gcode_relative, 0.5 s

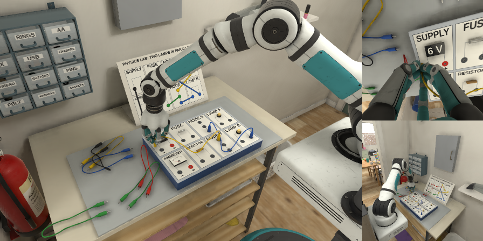R 555 400 106, 3 1 -100, -91 -41 -3, 10, tips 0 -22 153, 8 -7 148, 6 5 146, -3 8 147, -9 -8 148. Base. Camera -129 710 811, 66 -41 -63, -52 -85 1

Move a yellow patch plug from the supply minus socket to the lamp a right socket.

G91 G1 X-9.3 Y-49.7 Z87.2 A0.2 B0.7 C-11.9 S0.0
M100 (thumb) 0.0 17.2 -7.6
M100 (index) -3.2 12.4 -5.3
M100 (middle) 0.1 -1.0 -0.5
M100 (little) 7.8 14.6 -8.4
